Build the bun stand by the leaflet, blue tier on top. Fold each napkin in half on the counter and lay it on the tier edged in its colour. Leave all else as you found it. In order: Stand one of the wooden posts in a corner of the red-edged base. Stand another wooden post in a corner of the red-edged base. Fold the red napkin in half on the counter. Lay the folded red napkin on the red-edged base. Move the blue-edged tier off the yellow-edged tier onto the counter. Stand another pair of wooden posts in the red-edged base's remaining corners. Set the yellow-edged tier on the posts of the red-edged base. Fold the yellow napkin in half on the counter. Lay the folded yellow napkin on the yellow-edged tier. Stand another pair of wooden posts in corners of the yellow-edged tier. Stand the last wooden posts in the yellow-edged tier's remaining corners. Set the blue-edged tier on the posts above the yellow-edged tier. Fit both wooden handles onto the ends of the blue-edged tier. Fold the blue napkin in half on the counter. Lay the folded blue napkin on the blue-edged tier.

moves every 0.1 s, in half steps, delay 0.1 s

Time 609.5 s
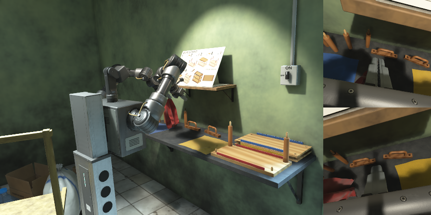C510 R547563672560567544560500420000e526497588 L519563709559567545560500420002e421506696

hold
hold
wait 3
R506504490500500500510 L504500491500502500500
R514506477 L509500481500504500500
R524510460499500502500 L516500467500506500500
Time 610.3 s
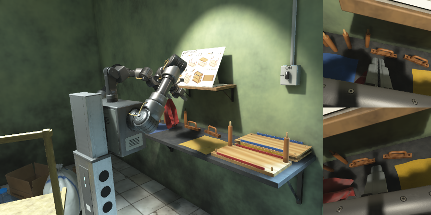C510 R548564670560567544560500420000e528497586 L520563707560567544559500419002e421506695

R529512448499502502515 L519500457500508500500
R532514443497502503500 L520502453500510500500
R533514445497500503505 L520502453500510500500
R531514448499500504500 L521500455500510500500
R531514446499502502505e532500452 L520500453500510500500
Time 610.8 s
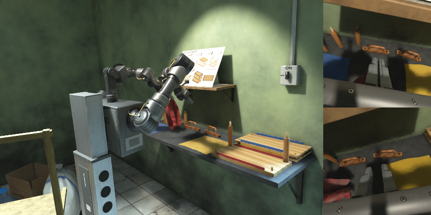C510 R556567657558569543559500420020e538498575 L525564696563567539553500415002e426505692

R532514443497502503500e528500453 L520500453500510500500
R530514444497502503505e530502450 L520500453500508500500
R531514446e534506449 L520500453498508501500
R533516445499500502504e534510449 L520502453498510501500
R532522452497500503500 L520502451500510500500
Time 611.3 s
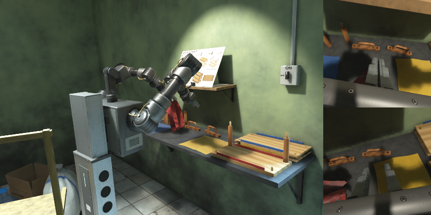C510 R564571643557571542559500419034e546499562 L530564684566567534546500411002e431505688

R530530457495500505503 L521504449499510498500
R528540465495500505500 L521504442499512498500e522494475
R527546470495502505504 L521506440500512500500
R526550474495502505500 L522506438500514500500
R526548474496500507503 L522508438500514500500
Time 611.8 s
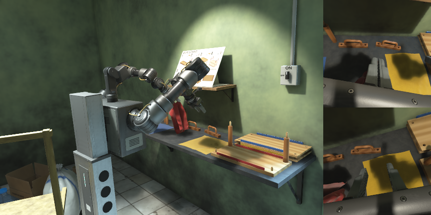C510 R571581634554575538558500419041e554505556 L535565669569567527536500407002e437504682

R526548474496500507500 L521508440500512500500
R526548474495500505500 L520508438500512500500
R521540478497500503500e519522485 L517512450500510500500
R516528483499500502500e513514486 L510518468500508500500
R507514494 L499520496
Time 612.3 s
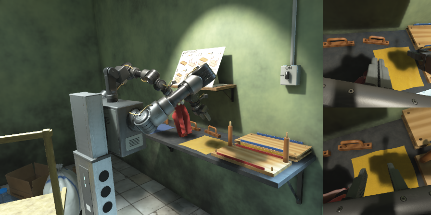C510 R577592628550578536558500419044e560512551 L540568656571567521528500404002e444505678

L491520519498500501500
R498500501 L486518539499498502500
L484512548499498504500
L485510550499496504500
L485508552499496504500
